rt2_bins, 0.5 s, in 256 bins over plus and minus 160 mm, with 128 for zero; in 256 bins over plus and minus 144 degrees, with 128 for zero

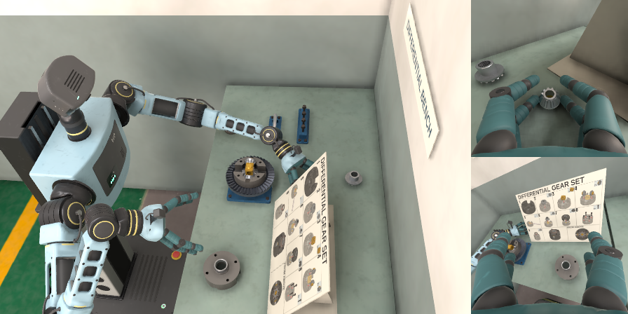R 434 -248 312, 80 37 -48, 22 -92 -33, 112, tips 19 -66 131, 19 66 131, -19 66 131, -19 -66 131. L 729 112 29, 67 -64 -37, -69 -73 0, 29, tips 19 23 131, 19 -22 131, -19 -24 132, -19 25 132. Base. Camera 698 -809 1223, -16 64 -75, 99 14 -8

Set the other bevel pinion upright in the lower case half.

0 128 128 128 128 128 128 0 128 128 128 128 128 128 128 128 128 128 128 128 115 127 171 130 130 132 187 128 128 128 128 128 128 128 130 128 128 126 127 128 128 128
